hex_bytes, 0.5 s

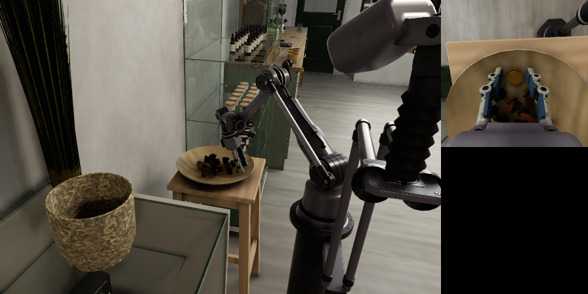R 108 684 1212, 37 93 -7, -29 4 -96, 47. Camera 1464, 1 44 90, 100 -3 0

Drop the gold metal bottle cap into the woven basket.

7A880481F8008008008E4
